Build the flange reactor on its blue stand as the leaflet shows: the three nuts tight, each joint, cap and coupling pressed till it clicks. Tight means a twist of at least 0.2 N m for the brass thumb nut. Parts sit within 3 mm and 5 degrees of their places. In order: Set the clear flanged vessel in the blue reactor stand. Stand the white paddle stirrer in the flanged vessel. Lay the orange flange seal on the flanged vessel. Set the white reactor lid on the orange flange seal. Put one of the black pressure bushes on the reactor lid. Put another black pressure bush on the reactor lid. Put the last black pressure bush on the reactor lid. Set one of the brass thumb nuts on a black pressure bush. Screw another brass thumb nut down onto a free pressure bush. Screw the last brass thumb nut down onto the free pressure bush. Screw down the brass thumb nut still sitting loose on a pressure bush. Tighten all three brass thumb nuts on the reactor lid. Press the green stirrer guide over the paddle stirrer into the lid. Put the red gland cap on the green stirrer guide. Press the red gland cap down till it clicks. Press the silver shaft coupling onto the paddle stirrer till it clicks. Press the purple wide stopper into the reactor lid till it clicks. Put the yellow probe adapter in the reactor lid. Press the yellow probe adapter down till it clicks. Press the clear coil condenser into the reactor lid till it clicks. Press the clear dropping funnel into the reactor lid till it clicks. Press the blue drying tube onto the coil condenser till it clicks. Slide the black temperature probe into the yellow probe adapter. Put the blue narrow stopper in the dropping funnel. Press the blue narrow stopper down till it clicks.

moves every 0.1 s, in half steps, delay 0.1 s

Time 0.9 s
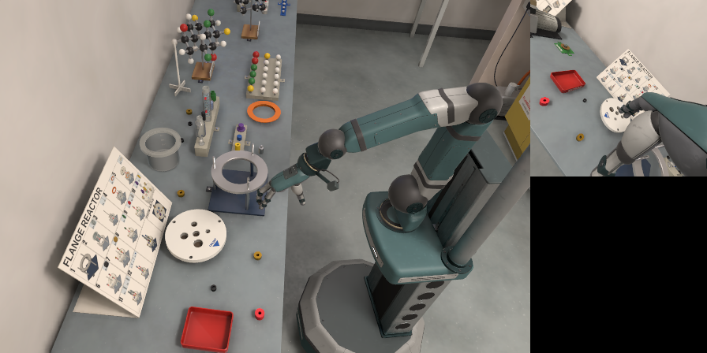C549 R525727429500600499401500489096t515488623i521606624m504606625e637648447

R500458500e500456500
R500458500e500456500
R500456500e500456500
R500456500e500456500
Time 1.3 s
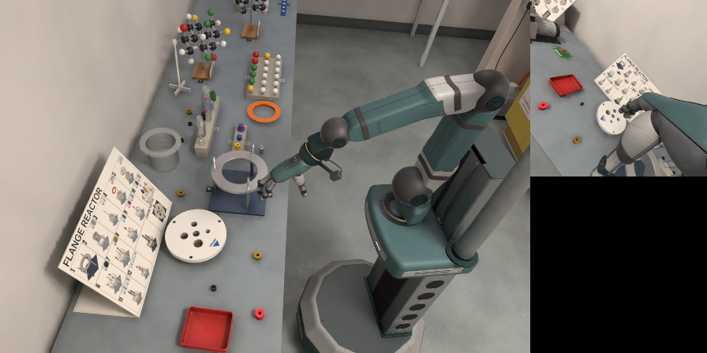C549 R525718429500600499401500489096t515488623i521606624m504606625e637639447

R500456500e500456500
R500458500e500456500
R500458500e500456500
R501460502e500456500
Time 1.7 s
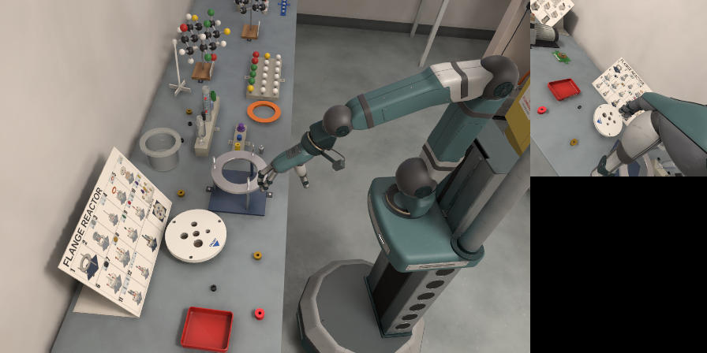C549 R525709429500600499401500489096t515488623i521606624m504606625e637630447

R500458500e500456500
R500456500e500456500
R500458500e498456501
R500466500e496454500
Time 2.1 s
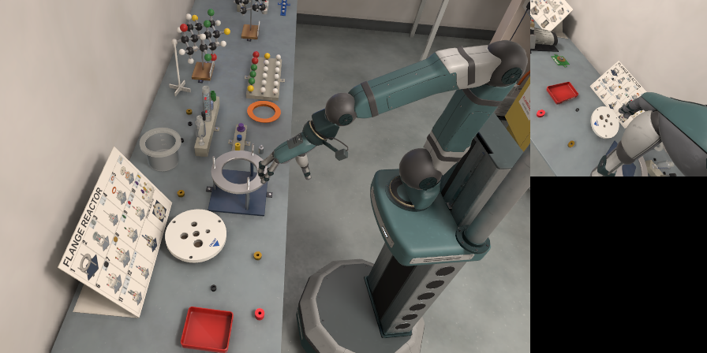C549 R525700429500600499401500489096t515488623i521606624m504606625e637620447

R500480500e496468500
hold
hold
hold
